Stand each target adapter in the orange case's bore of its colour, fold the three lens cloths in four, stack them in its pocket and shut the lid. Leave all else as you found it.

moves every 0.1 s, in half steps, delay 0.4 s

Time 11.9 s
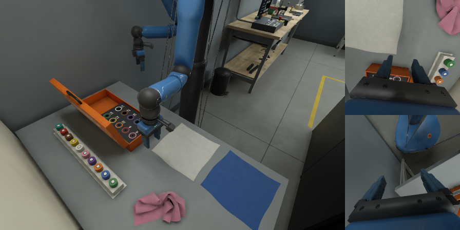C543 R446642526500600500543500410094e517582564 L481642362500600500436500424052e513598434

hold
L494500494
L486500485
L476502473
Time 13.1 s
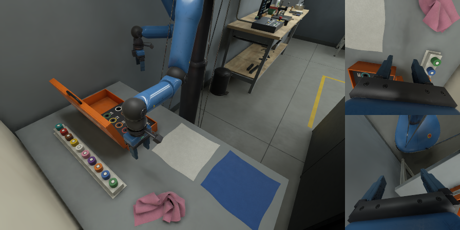C543 R446642526500600500543500410094e517582564 L468644346500600500436500423052e504594417

L447524453
L451526460
L456524468
L470518479
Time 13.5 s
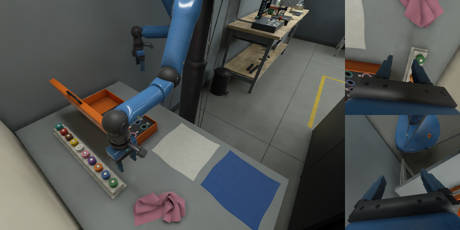C543 R446642526500600500543500410094e517582564 L454648333500600500436500423052e495588403

L484510486
L494502494
hold
hold
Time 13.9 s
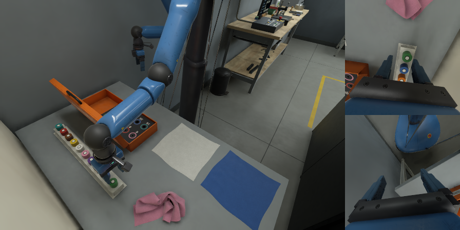C543 R446642526500600500543500410094e517582564 L447652327500600500436500423052e488580394

L500504500
L499508498500500500497
L499512498
L499518498500500500495
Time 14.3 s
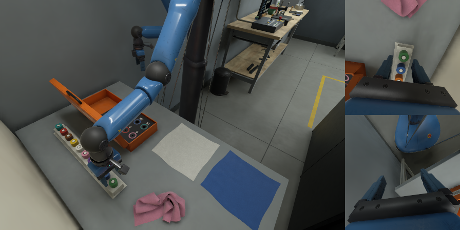C543 R446642526500600500543500410094e517582564 L446653326500600500436500423052e487579393

L499522498
L499524498
L499524498
L499520498499500498500
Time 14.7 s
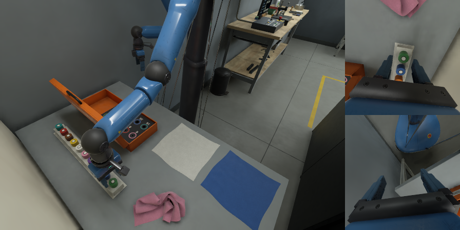C543 R446642526500600500543500410094e517582564 L446656326500600500436500423047e486578392

L499514498
L500508500500500500497
L500502500500500500497
L500500500500500500497
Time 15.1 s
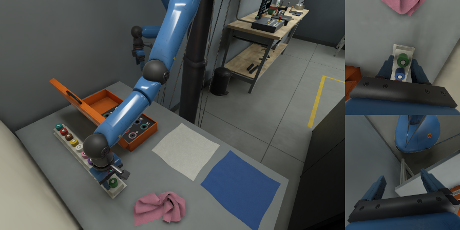C543 R446642526500600500543500410094e517582564 L445661325500600500436500423047e485575390

hold
L500500500500500500497
L500500500500500500460
L500498500500500500460
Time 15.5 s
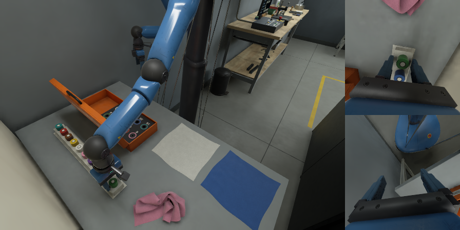C543 R446642526500600500543500410094e517582564 L445662325501600500436500423047e484574389

L500498500500500500468
hold
hold
hold
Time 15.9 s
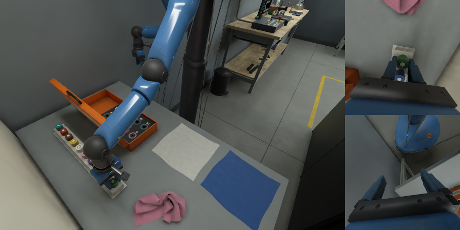C543 R446642526500600500543500410094e517582564 L445662325501600500436500423031e484574389

hold
L500496500
L500492500
L503490501
L503488501
L500488500
L500488500
L501488502
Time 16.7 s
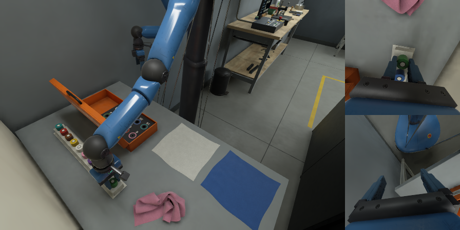C543 R446642526500600500543500410094e517582564 L445661325501600500436500423031e485575389

L501488502
L500486500
L500486500
L500488500
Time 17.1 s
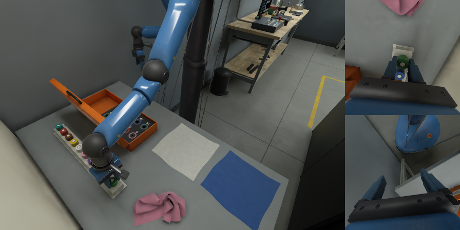C543 R446642526500600500543500410094e517582564 L445658325501600500436500423031e485576390

L500488500
L500488500
L500488500
L500488500
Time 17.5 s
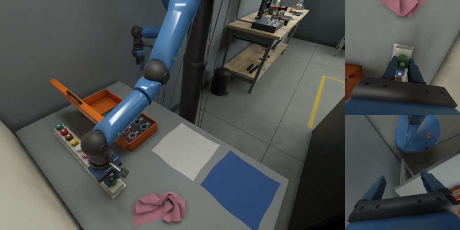C543 R446642526500600500543500410094e517582564 L445655325501600500436500423031e486577391

L501488502
L500488500
L500488500
L500488500
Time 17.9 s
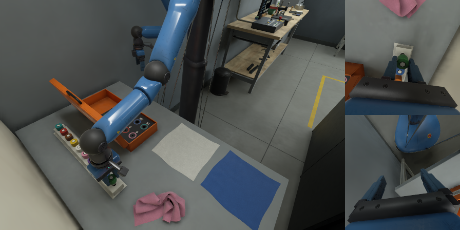C543 R446642526500600500543500410094e517582564 L445653325500600500436500423031e486578392

L500490500
L500490500
hold
hold
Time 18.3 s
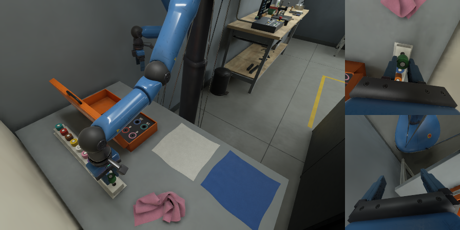C543 R446642526500600500543500410094e517582564 L446651325501600500436500423031e486578392

hold
L507492503
L514486508
L530480517
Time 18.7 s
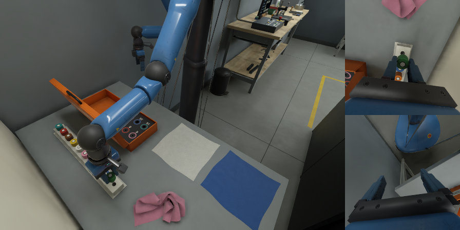C543 R446642526500600500543500410094e517582564 L446650325501600500436500423031e487578392

L541474528
L551476543
L556480555500500500500
L557486561
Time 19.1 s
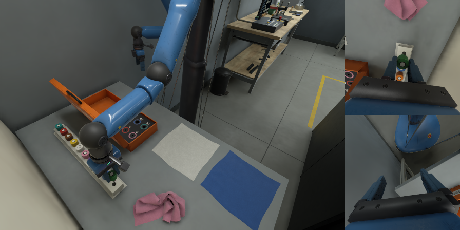C543 R446642526500600500543500410094e517582564 L449647327500600500436500423031e489581396

L556490566
L554494567
L554494567
L554494567
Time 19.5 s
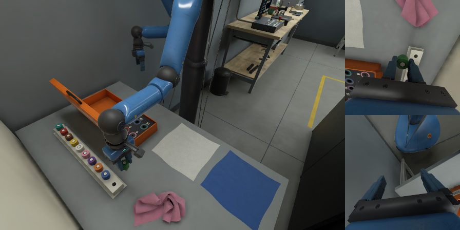C543 R446642526500600500543500410094e517582564 L462642340500600499436499423031e499591408

L547494567
L531494568
L512494568
L487494570
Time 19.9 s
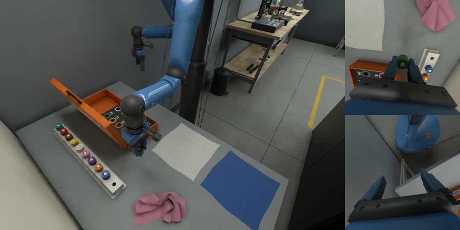C543 R446642526500600500543500410094e517582564 L473641353500600499436499423031e508597424

L468496570
L454496569
L447496566501500502500
L441498561
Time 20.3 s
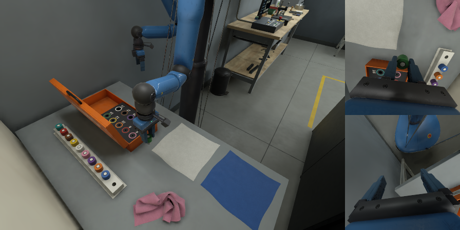C543 R447642526500600500543500410094e517582564 L476639368500600499436500423031e514599436

L436500557
L431500555
L429500552
L428500550
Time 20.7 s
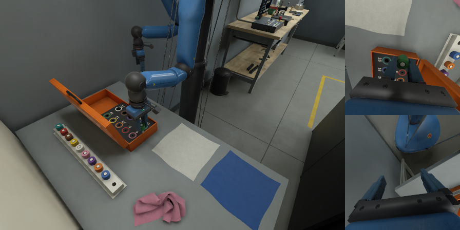C543 R446642526500600500543500410094e517582564 L465639383500600499436500423031e516599441

L427500549
L427500549
L428500550
L428502550
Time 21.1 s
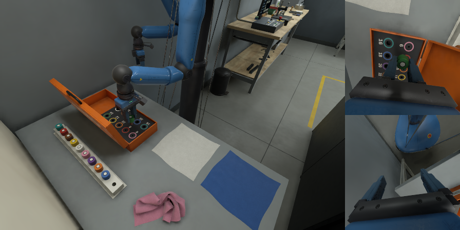C543 R446642526500600500543500410094e517582564 L450639395500600499436500423031e513599439

L428502550
L428506548
L432514543
L439520534
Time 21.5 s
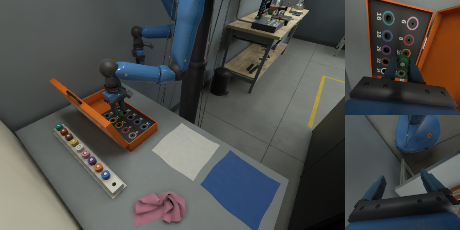C543 R446642526500600500543500410094e517582564 L434639406500600499436500423031e505598437

L449524528
L464520518
L479512508
L490504504
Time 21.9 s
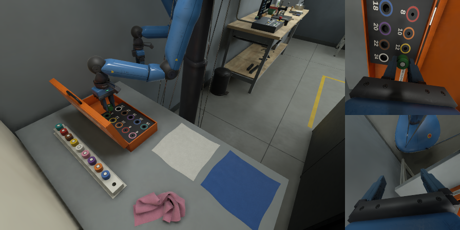C543 R446642526500600500543500410094e517582564 L419642415500600499436500423031e495596436

hold
hold
L503502501
L500504500
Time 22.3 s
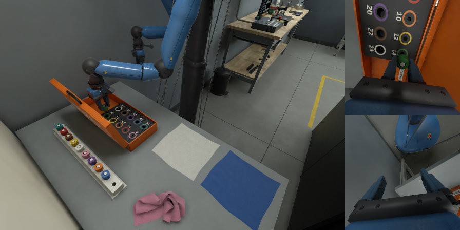C543 R446642526500600500543500410094e517582564 L413646418500600500436500423031e491595436

L500508500
L500512500
L503514501
L501514502
L501510502
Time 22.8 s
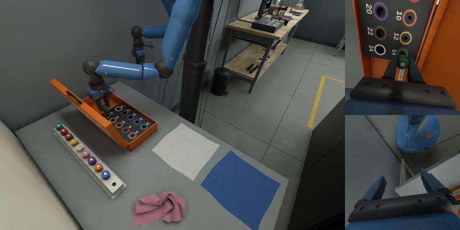C543 R446642526500600500543500410094e517582564 L413646418500600500436500423031e491595436

L500506500
hold
hold
hold
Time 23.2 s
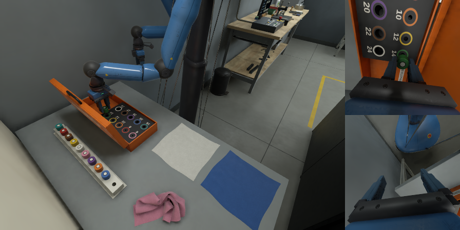C543 R446642526500600500543500410094e517582564 L413650418500600500436500423031e491595436

hold
L500500500
hold
L499502498
hold
L500504500
L501506502
